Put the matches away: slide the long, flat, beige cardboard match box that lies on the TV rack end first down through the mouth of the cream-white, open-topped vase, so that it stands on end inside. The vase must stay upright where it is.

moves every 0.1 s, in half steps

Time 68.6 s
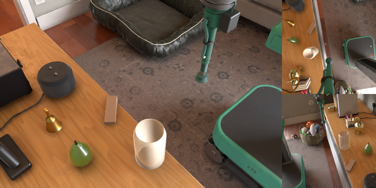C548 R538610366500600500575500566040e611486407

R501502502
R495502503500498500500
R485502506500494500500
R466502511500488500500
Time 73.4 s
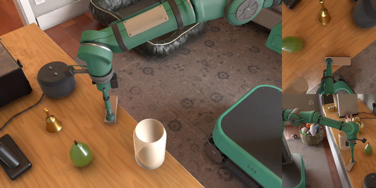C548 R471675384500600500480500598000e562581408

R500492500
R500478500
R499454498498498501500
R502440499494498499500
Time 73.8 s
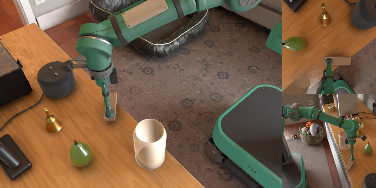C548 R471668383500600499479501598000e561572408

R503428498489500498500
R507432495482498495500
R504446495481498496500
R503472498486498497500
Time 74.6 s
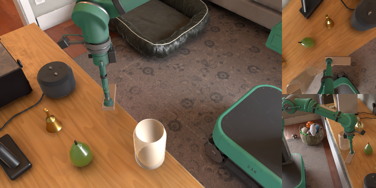C548 R472654382502599486478514597000e561555413

hold
hold
R498504501
hold
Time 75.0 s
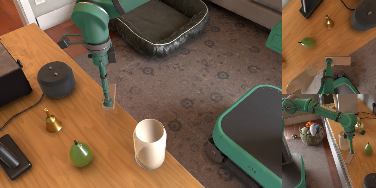C548 R472654382502599486478514597000e561555413

hold
hold
R500494500496500498500
R502484499492500498500
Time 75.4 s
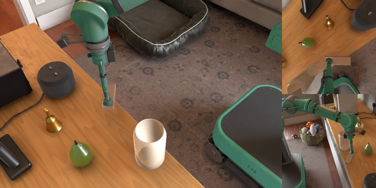C548 R472653382503599484478516596000e561555413

R507470495484498499500
R509456492478498496500
R512442489471498496500
R517436486468496496500
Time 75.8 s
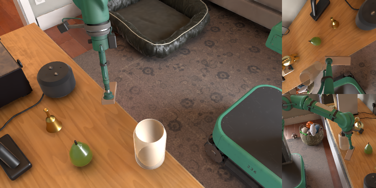C548 R474642380505594466477534591000e562547418

R517430483465496495500
R521434478464496493500
R525436476463496496500
R527438472463496496500
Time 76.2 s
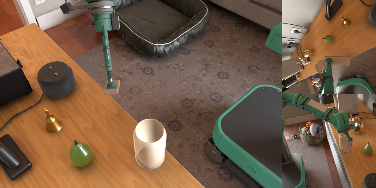C548 R479627375509582443476557578000e564538425

R529440468465496495500
R531442464465496495500
R535446463464496498500
R538450459464498498500
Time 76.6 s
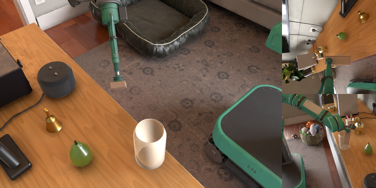C548 R486614367512563424476577560000e566532429

R541456454463498496500
R545462452463496496500
R546470451464496498500
R548476447464498498500
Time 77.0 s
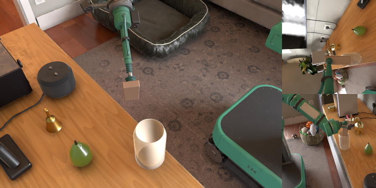C548 R496606357515540410477590536000e568529429

R552492442468498496500
R551508443472498498500
R539524458480498499500
R525534476490500500500
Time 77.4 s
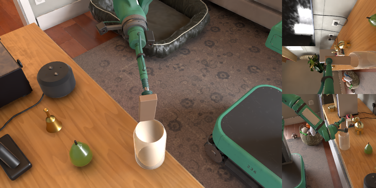C548 R505609347516523404478596519000e568531426

R511528488
R504516495
hold
hold
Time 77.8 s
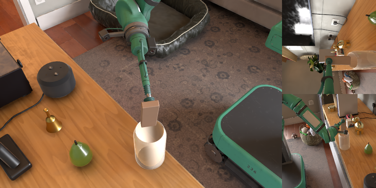C548 R506611346516523404478596519000e567533425

hold
hold
hold
R503500498
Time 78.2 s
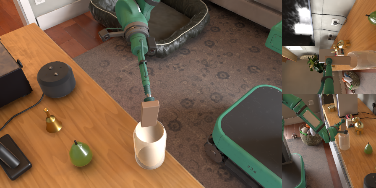C548 R506611346516523404478596519000e567533425

hold
hold
hold
R503506498
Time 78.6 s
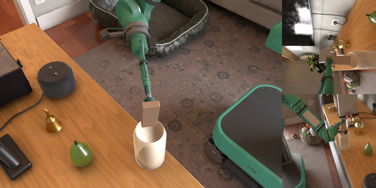C548 R506611345516523404478596519000e567533425

R503516498
R503530498
R502542499
R502556499
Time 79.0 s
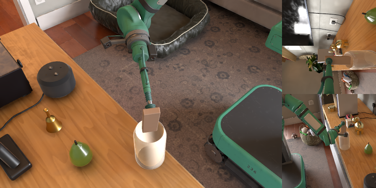C548 R506619345516523404478596519000e566537425

R502564499
R502570499
R502568499
R502560499
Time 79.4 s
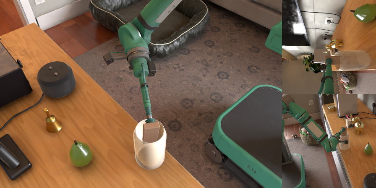C548 R506633345516522404478596519000e563549425

R503548501
R501532502
R500520500500500500530
R502510499
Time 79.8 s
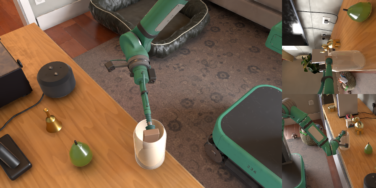C548 R506640345516522404479596518000e562555425

R502506499
hold
hold
hold
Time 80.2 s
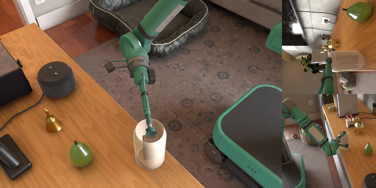C548 R506640345516522404478596519040e562556425

hold
R503490501
R501480502
R500462510
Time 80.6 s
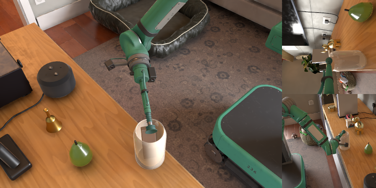C548 R506637345516522404479596519040e562554425

R499446520
R496438539
R492438555
R491450560
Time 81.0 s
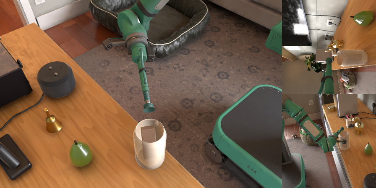C548 R505624355516522404478596519040e564544430

R493462553
R495476538
R499486523
R501496509
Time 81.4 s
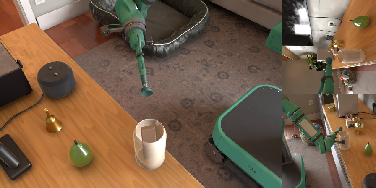C548 R503619362516522404478596519040e565540435

R501498502
hold
hold
hold
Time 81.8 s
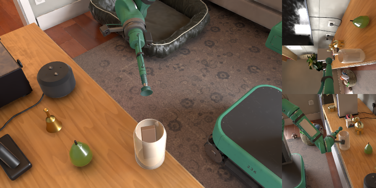C548 R503619362516522404478596519040e565540435

hold
hold
hold
hold
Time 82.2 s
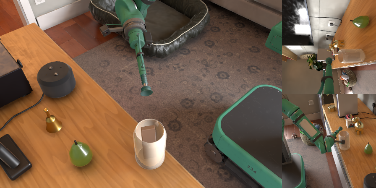C548 R503619362516522404478596519040e565540435

hold
hold
hold
hold
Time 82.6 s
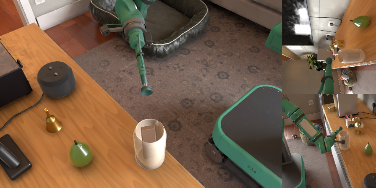C548 R503619362516522404478596519040e565540435

hold
hold
hold
hold
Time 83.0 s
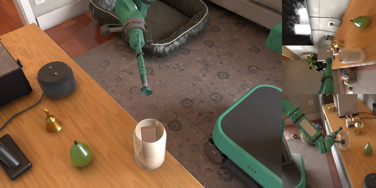C548 R503619362516522404478596519040e565540435

done
